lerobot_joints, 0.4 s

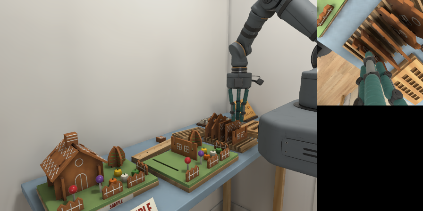R joints 83 -60 39 102 -12 46 -120, 429 -303 131, 0 1 -100, 100 -9 0, 23. Torso joints 854. Base. Camera -9 572 381, 72 -66 -19, -68 -73 -4
{"j1.pos": 83.3, "j2.pos": -60.2, "j3.pos": 38.6, "j4.pos": 101.9, "j5.pos": -11.6, "j6.pos": 46.4, "j7.pos": -120.2, "grip.pos": 18, "t1.pos": 854.3, "forward.pos": 0.0, "left.pos": 0.0, "turn_left.pos": 0.0}

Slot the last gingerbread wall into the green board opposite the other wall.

{"j1.pos": 84.1, "j2.pos": -59.5, "j3.pos": 42.0, "j4.pos": 101.6, "j5.pos": -11.2, "j6.pos": 42.5, "j7.pos": -124.1, "grip.pos": 18, "t1.pos": 854.4, "forward.pos": 0.0, "left.pos": 0.0, "turn_left.pos": 0.0}
